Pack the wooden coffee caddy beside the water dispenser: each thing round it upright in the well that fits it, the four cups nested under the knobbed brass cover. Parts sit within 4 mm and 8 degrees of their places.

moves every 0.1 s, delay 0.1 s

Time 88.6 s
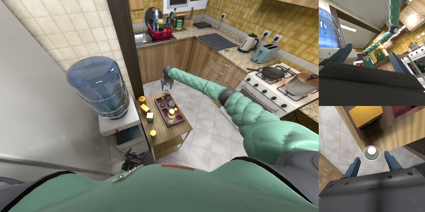C554 R516692440500600500402500482070e601618348 L462701299551427545585552487110e440670170 E496554

R499507500
R499513499
R499516499e492504500
R500513499
R500507499
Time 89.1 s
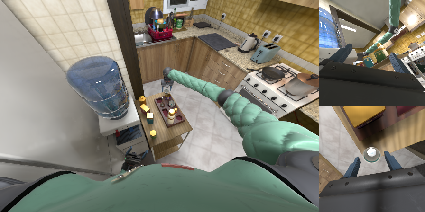C554 R516698440500600500402500482070e599620348 L462701299551427545585552487110e440670170 E496554

hold
hold
R499499499501500500460
R499499499500500500460
R500499499500500500460
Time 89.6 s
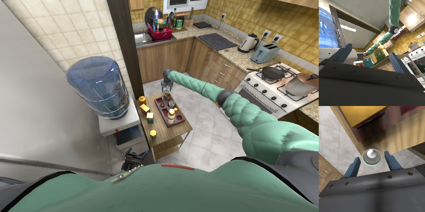C554 R516700440500600500402500482070e599620347 L462701299551427545585552487110e440670170 E496554

R500498499500500500460
R500498499500500500490
R499498499500500500490
R499498499500500500490
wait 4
R500493499
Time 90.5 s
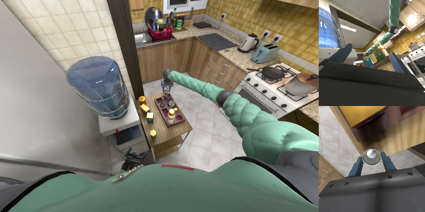C554 R516700440500600500402500481053e599620347 L462701299551427545585552487110e440670170 E496554

R500486498
R501474494
R501465489
R503458482
R505458475e523488497
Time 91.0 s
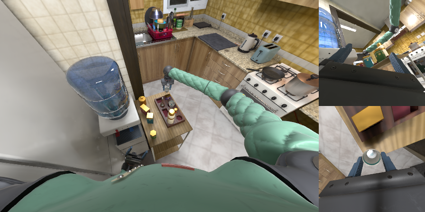C554 R517689437500600500402500481053e603618347 L462701299551427545585552487110e440670170 E496554

R507467468e526491493
R508477461e527496488
R509489454e527503483
R510495451e528504480
R511500448e529505478
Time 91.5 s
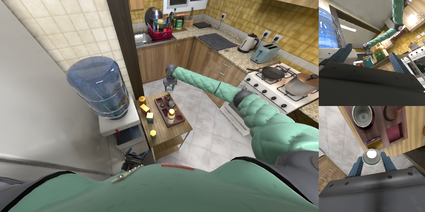C554 R521677419500600501402500482053e618615341 L462701299551427545585552487110e440670171 E496554

R510501449e526505479
R508503457e520505482
R506505467e514504486
R503506480
R501505490
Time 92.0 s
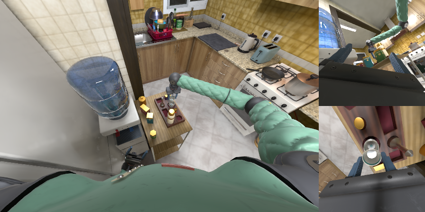C554 R525679398500600500402500481053e631617331 L461701300551427545585552487110e440670171 E496554

R500501497
hold
hold
R499500499
R499502499
R499505498
